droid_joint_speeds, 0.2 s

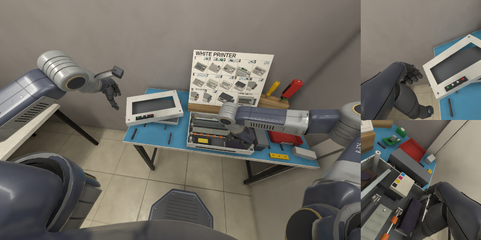R joints 33 89 -112 99 71 -103 158, 428 -234 885, -1 0 -100, 1 -100 0, 71, tips 15 -12 123, 15 105 124, 7 44 74, -10 40 65, -22 39 59. L joints 81 91 -71 119 68 -84 59, 441 336 1072, 4 -4 -100, -92 -38 -2, 68, tips 15 -5 124, 21 -88 126, 3 -88 126, -12 -88 122, -27 -90 109. Torso joints 579. Base. Camera 107 12 1432, 59 9 -80, 15 -99 0

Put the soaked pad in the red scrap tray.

[-0.05, -0.22, -0.16, -0.14, -0.20, 0.13, 0.05, 0.26, 0.000, 0.000, 0.000, 0.000, 0.000, 0.000, 0.000, 0.000, 0.000, 0.000, 0.000, 0.000, 0.000, 0.000, 0.000, 0.00, 0.00, 0.00, 0.00, 0.00, 0.00, 0.00, 0.29, 0.000, 0.000, 0.000, 0.000, 0.000, 0.000, 0.000, 0.000, 0.000, 0.000, 0.000, 0.000, 0.000, 0.000, 0.000, 0.000, 0.000, 0.000, 0.00]
